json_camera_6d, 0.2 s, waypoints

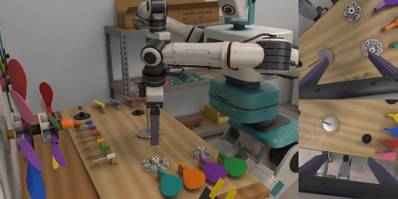R 38 -103 1307, 4 94 33, -40 -28 87, 128. L 16 86 1046, 1 82 57, 1 57 -82, 128. Base. Camera 533, -4 -94 -33
{"right": {"position": [0.038, -0.103, 1.307], "rotation": [-0.915, 0.167, -0.366, -0.400, -0.283, 0.872], "gripper": 0.128}, "left": {"position": [0.016, 0.086, 1.046], "rotation": [1.000, -0.013, 0.002, 0.009, 0.566, -0.824], "gripper": 0.128}, "base": [0.000, 0.000, 0.000]}

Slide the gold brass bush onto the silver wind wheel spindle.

{"right": {"position": [0.038, -0.103, 1.307], "rotation": [-0.916, 0.167, -0.366, -0.400, -0.283, 0.872], "gripper": 0.128}, "left": {"position": [0.015, 0.096, 0.996], "rotation": [0.997, -0.053, 0.054, 0.070, 0.401, -0.913], "gripper": 0.128}, "base": [0.000, 0.000, 0.000]}
